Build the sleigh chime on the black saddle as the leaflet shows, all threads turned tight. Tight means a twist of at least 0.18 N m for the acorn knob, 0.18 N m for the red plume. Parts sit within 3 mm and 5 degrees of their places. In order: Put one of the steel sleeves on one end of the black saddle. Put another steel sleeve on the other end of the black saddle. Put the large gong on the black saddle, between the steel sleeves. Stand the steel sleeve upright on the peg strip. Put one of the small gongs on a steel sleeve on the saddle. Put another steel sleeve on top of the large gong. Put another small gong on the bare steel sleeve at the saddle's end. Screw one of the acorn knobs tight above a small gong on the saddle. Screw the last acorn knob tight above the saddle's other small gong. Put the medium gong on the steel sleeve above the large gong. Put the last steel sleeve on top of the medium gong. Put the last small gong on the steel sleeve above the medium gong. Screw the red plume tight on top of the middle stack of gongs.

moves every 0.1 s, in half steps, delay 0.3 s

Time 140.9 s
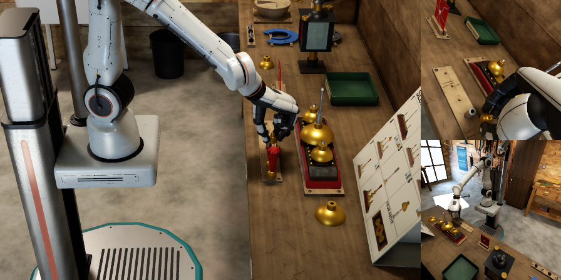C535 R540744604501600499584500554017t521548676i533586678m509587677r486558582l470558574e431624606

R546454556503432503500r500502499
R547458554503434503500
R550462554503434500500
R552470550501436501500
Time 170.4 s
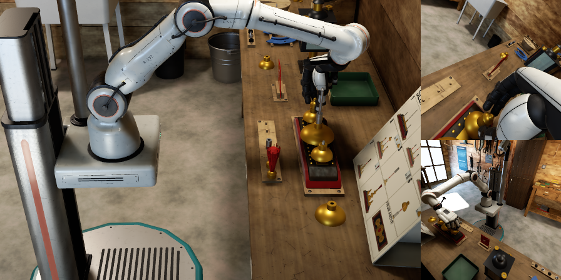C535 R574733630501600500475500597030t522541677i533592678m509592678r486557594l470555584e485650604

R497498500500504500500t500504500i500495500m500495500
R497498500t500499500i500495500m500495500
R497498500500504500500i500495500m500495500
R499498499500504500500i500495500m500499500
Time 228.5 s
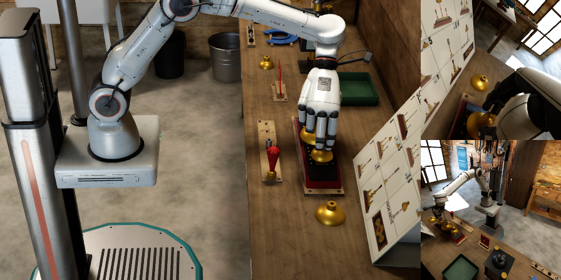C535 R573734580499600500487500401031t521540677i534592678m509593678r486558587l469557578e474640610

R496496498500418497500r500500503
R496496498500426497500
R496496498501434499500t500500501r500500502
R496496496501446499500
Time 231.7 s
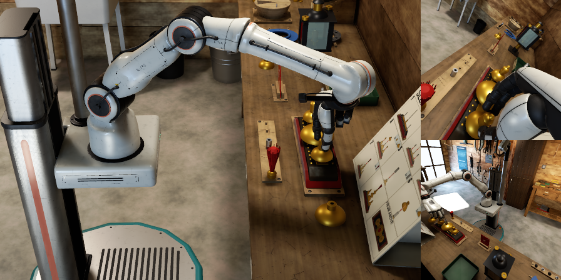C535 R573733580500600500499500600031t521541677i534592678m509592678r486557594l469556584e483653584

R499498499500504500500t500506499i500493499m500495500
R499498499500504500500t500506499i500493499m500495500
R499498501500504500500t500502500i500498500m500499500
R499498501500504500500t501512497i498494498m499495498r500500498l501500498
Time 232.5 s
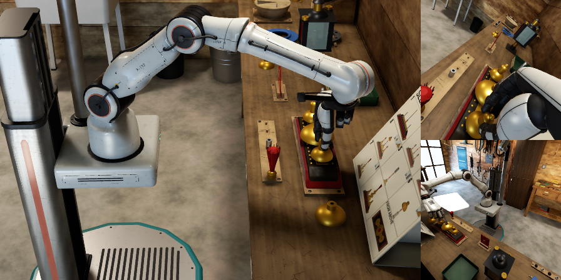C535 R573733580499600500504500600017t521547677i534584678m509586678r486557593l470556583e482652584

R499496501500582497500m500488495r499500496
R499496501499586499500r500501496l500501497
R499496501497584497500r500501496l500501497
R499496501499584496500
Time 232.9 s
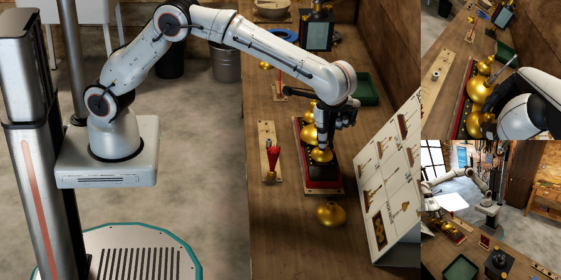C535 R573733580499600500541500591015t521548676i534584678m509585677r486557587l470557578e475645586

R499496501499574496500t504529489r500501497l500501497
R499496501497566497500
R499496501496558498500r499502498l500501498
R499496501496550498500
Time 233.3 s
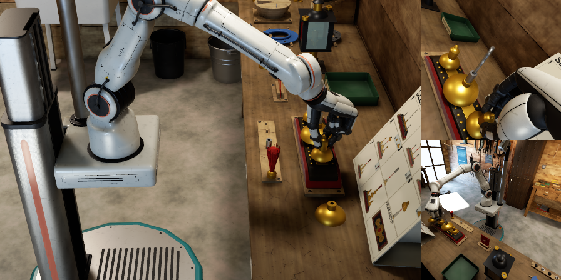C535 R572734580499600501587500550015t521548676i534584678m509585677r486558583l470558575e459633593

R500496500499542499500
R500496500499538499500i497485494r500502499
R500496500497538500500
R500496500497538500500
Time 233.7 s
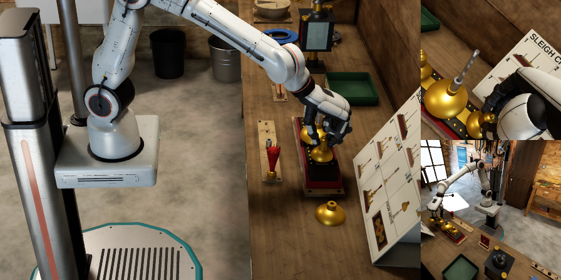C535 R572734580499600501599500510015t520549676i534584678m509585677r486560580l469559572e450629599

R500496500497536500500
R500496500499536501500
R500496500499536501500
R500496500499536501500
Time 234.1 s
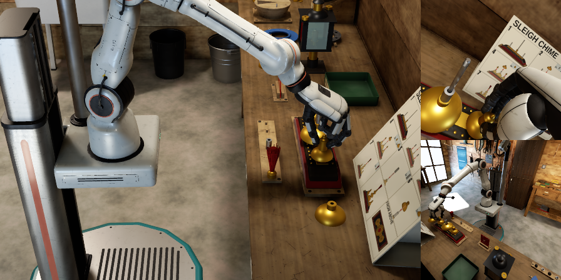C535 R572734580500600501598500482015t520549676i534583678m509585677r486561580l469559572e447628602

R500496500499542501500t507529490
R500496500499546501500
R500496500497548500500
R500496500499560501500
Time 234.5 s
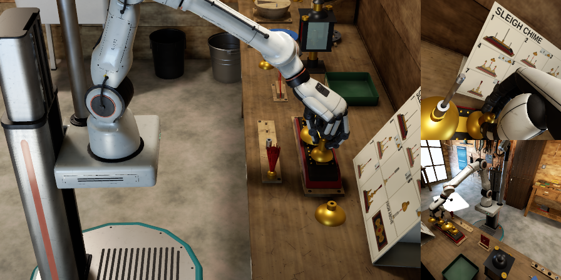C535 R572734580500600501589501455014t519549676i534583678m509585677r486561580l469559572e447628604

R500496500499574501500
R500496500499574501500
R500496500499560501500
R500496500500536503500
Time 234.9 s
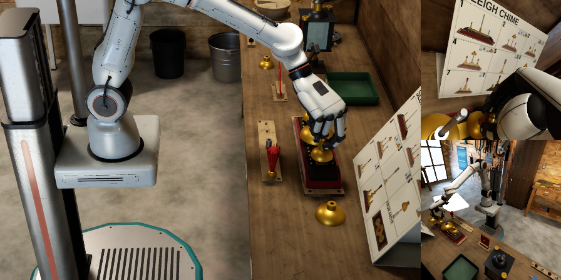C535 R572734580500600501564501423014t520549676i534583678m509585677r486561580l469559572e450629606

R500496500500516503500
hold
hold
R499496499499510501500
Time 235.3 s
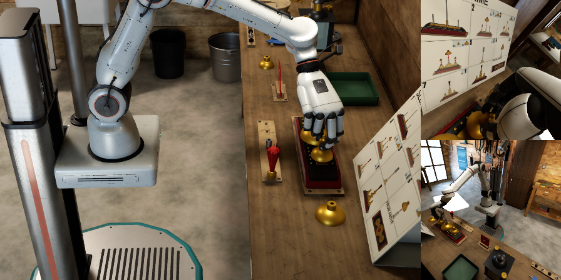C535 R573734580501600501531500405014t520549676i534583678m509585677r486561580l469559572e460632609

R499496499499522501500
R499496499500534500500
R499496499500544500500
R499496499501550501500
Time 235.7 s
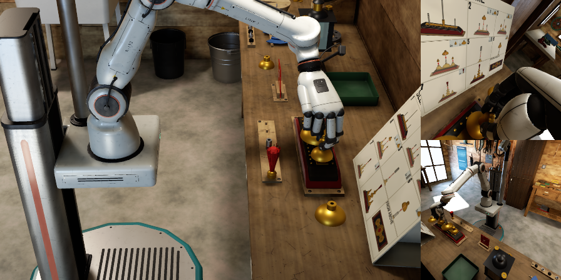C535 R573734580500600500526500403014t520549676i534583678m509585677r486561580l469559572e461633609

R499496499501550501500t508528489i497484494
R497496497501548501500
R497496497501544501500
R497496497501528501500
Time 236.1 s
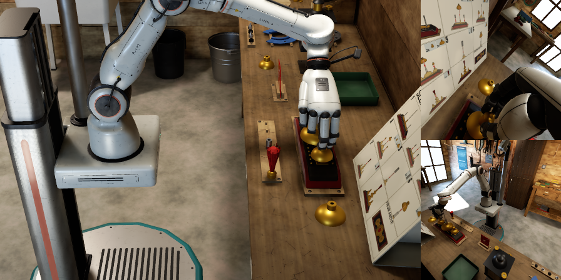C535 R573734580500600500494500400014t519549676i534583678m509585677r486561580l469559572e469638610

hold
hold
R497496497500510500500
R497496497500522500500t510529489m499487494
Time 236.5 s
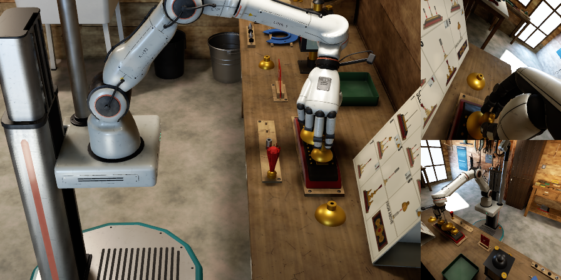C535 R573734580500600500469500405014t519549676i535583678m509585677r486561580l469559572e478643610

R497496497500532500500
R497496497501540501500
R497496497501546501500
R497496497500544500500
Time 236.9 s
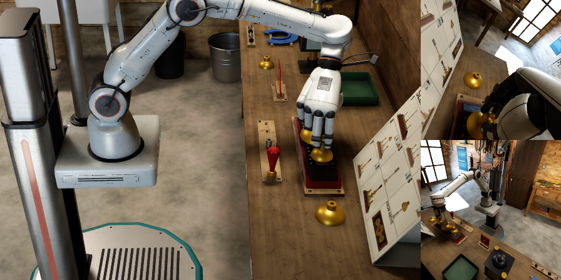C535 R573734580500600500460500408014t519549676i535583678m508585677r486561580l469559572e480645610

R496496498500528500500
Rt513529490
R496496498503504500500
hold
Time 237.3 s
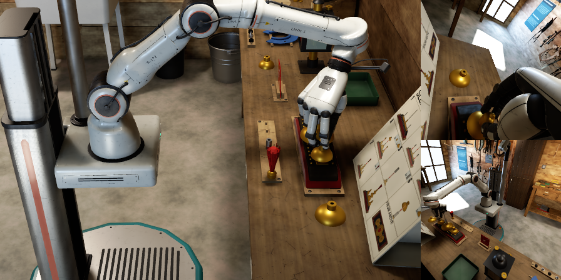C535 R573734580500600499435499424013t518549676i535582677m508585677r486561580l469559572e488653609

R496496498500504500500
R496496498500512500500t514529489
R496496498501520501500
R496496498501518501500
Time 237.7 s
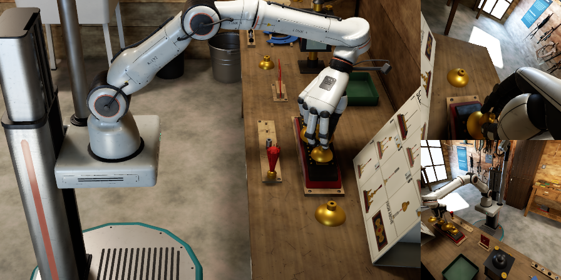C535 R573734580500600500433500425013t518549676i535582677m508585677r486561580l469559572e489654608

R496496498500514500500t515529489
R496496498501524499500
R496496498501536499500
R496496498501528499500t516529489i495485494
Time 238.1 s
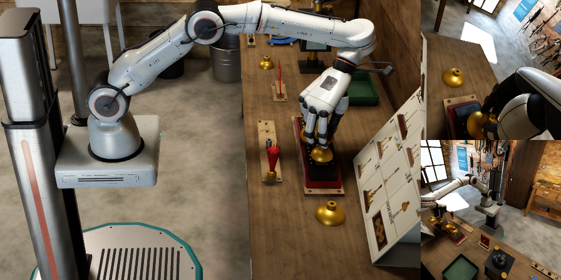C535 R573734580500600500426499432013t518549676i535582677m508585677r486561580l469559572e491657607

R496496498501514501500
R494496500501506501500
hold
hold
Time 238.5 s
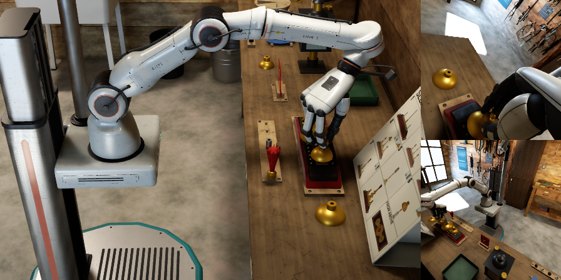C535 R574734580500600500416500446014t518549676i534582677m508586677r486561580l469559572e495662606

R493494501500490500500t513523493i497489496m500490496
R493494501500480500500t504508498i499496499m500496499
R494492500500476500500t499500500i500501500m500501500
R496490501500476500500t499499500m500502500
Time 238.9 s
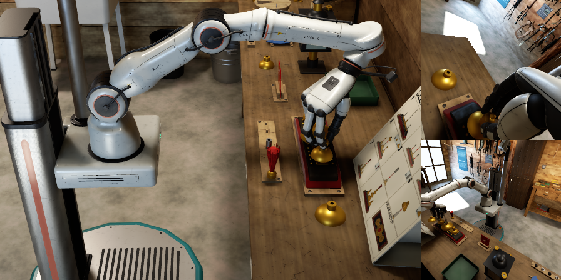C535 R574734580500600500416500446014t519549676i534582677m508586677r486561580l469559572e496663605

R496478501500484500500t499499500i500502500m500503500
R497468500t499499499i500502500m500502500
R497464500500496500500t500496499i499505499m500505500r500499502l500499502
R499468499500492500500t502493500i500509500m500507500r500500505
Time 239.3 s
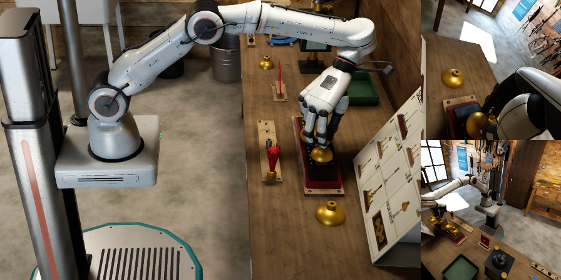C535 R573732580500600500427500431020t519545677i534585678m508587678r486561580l469559572e491657607

R497470497500482500500m501505500r500499506l501497507
R497476491500474500500r500499504l501499504
R497480491500472500500t501499500r500495506l501498507
R497482491500476500500r500497507l501499506
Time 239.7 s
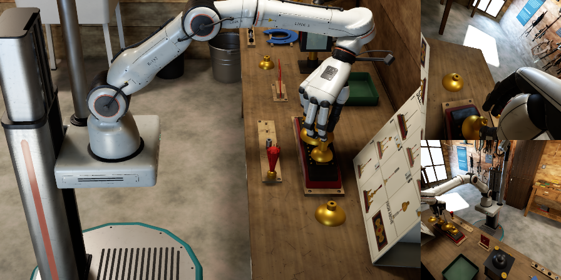C535 R573725580500600500431500428032t520540676i534592678m508594678r486561583l469558574e489655608

R497488497500486500500r500499506l501499505
R499494499
R500498500499500499500l500500501
Rr500500501
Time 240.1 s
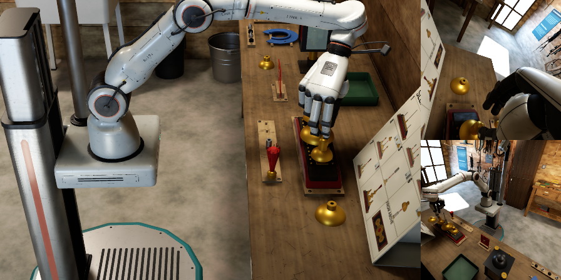C535 R573721578499600500446500416035t521539676i534594678m509595678r486556592l470556583e484649608

R497498500
Ri499501500
Rt500494501i499509502m499495497
Rt500478504i496524504m498477480
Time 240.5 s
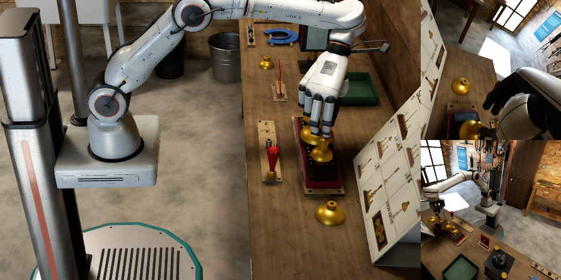C535 R573721578500600500447500415035t521539676i534594678m509595678r486557594l469555585e483648608

Rt501463502i493539501m499471457
Rt501460498i493541496m501477443
Rt501469495i492527494m502491454
Rm501497479
Rm500500492
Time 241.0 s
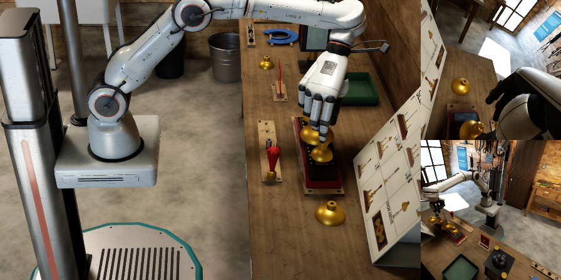C535 R573721578500600500447500416059t521516680i530621682m507570653r486557594l469555585e483648608

Ri499501500m500501496
Rm500501497
hold
hold
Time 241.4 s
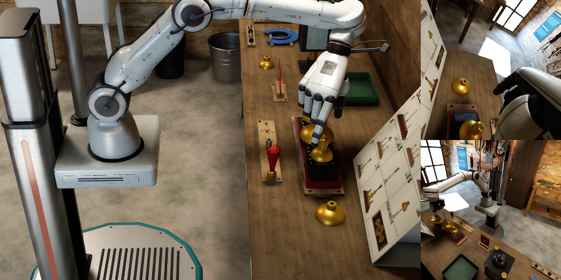C535 R573721578500600500447500416098t522485675i522648676m509561608r486557594l469555585e483648608

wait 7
R498506486500500497500t500510502i500490502
R498516469499500493500t500515502i500484502
R503524451496500484500t500516501i500484501
R508528441494502476500t499511500i499488500
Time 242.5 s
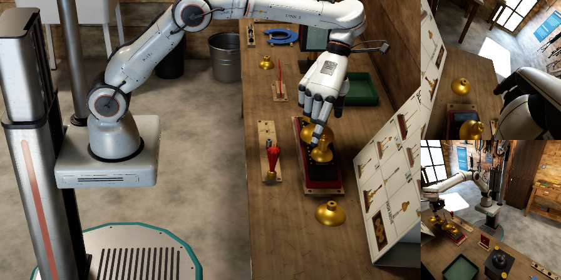C535 R573721578500600500447500415098t522485675i522648676m509562605r486557594l469555585e483648608

R504532434490502471500t499510500i499489500
R494536429487502468500t500512500i500488500
R481536433484502468500t500511500i500489500
R467538435481502468500t500509500i500489500
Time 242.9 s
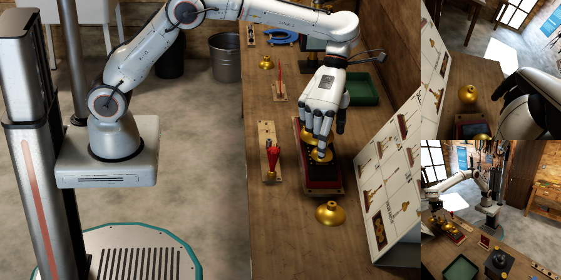C535 R575728567513599496446504416069t521504677i521627678m509562605r486557594l469555585e480645606

R455538443478504471500t500509500i500488500
R449536451478504474500t500509500i500488500
R451538459477504478500t500509500i500494500
R456536467478504482500t500510500i500494500
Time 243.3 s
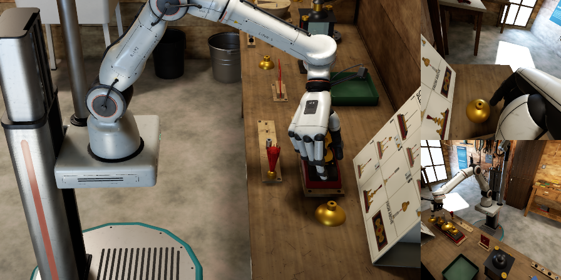C535 R572736551534593485446506416048t521517677i521612678m509562605r486557594l469555585e470638603

R475532476483504488500t500502499i500495499
R494522484489504491500t501510498i502484497m500500497r500501497l501500497
R499512490t500503500i500499500m500500501r499500500l501500500
R499504496t500508499i500495499m500500499r500500499l500500499
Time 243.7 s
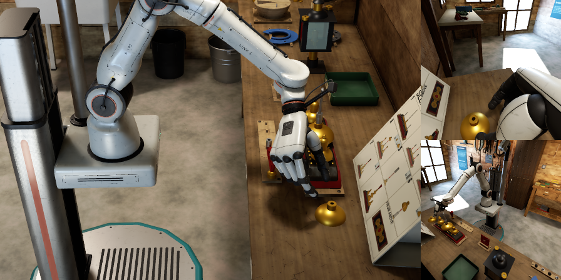C535 R564744542548583470445501416031t521529677i521602678m509562605r486557594l469555585e463634603

Rt500499501i499506501m500500502r500500502l500500502
R499498501i499504501r500500501l500500501
hold
Rt500499500
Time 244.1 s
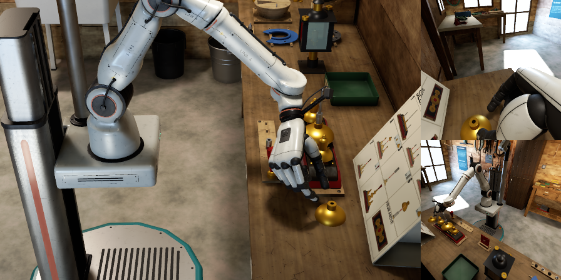C535 R564746540549580467444500417021t522536676i522595677m509562604r486557593l470555584e465635602

R507508493t500506500i500495500
R526526481
R535536476i500494500
R530532480t500504500i500494500
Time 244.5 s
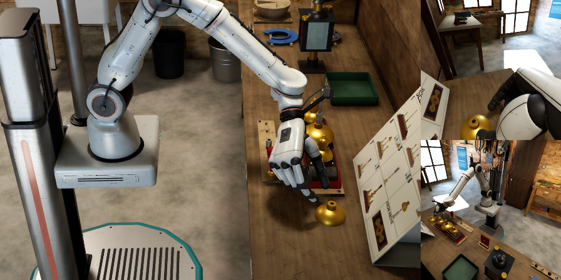C535 R564746540549580467444500417026t522534677i521599678m509562606r486557594l469555585e466635602

R519518488t500504500i500494500
R506506495t499504500i500494500
R500500497t499504500i500494500
Rt500504500i501494500
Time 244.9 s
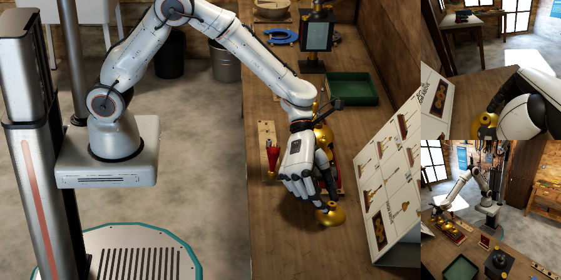C535 R571753536549581467444500417015t522541677i522592678m509561606r486557594l469555585e473641600

R497496500t500502499i500496499
R499496501t501507498i501492497m500500497r500500498l501500498
Rt501508498m500499495r500500496l501501496
Rt501510498i501491498r500500496
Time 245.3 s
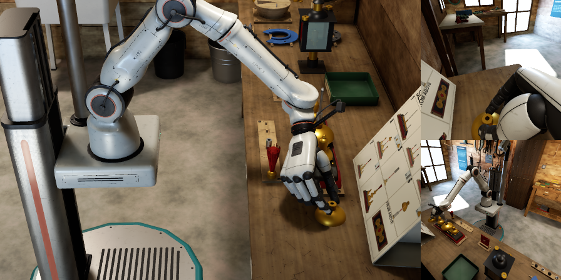C535 R571753536549580467444500417010t521543677i522587679m509561606r486557594l469555585e475641600

R497496500t501508498i501494498m500500495r500500496l501501496
Rm500500495r500500496l501501497
Ri501494498m500500496r500501496l501501497
R499488499m500500496r500501496l500501497
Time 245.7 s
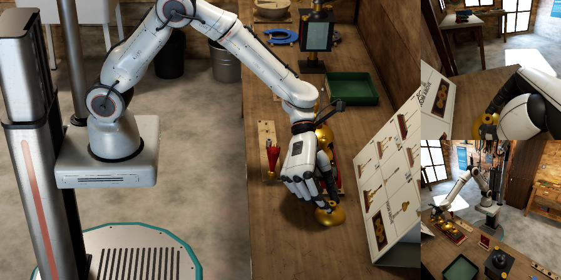C535 R572753536549580467444500417007t521544677i522585678m509561601r486557590l470556581e474641600

R499470501m500500496r500501496l500501497
R498448510500496500500t501509498i501492498m500500496r500501496l500501497
R498428527500490500500t501510498i501490498m500501496l500501497
R497416544500486500500t501512497i501489497r499501498
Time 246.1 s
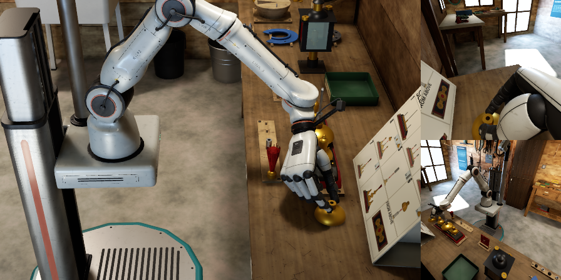C535 R572752535549580467444500417007t521545676i522585678m509562595r486558585l470558576e474641600

R499414558500484500500t501513496i502487496m500502498r499502498
R499418564500484500500t501515496i502486495m500502498
R499418566499486499500t502515496i503485495r500502498l500500499
R497418571500486500500
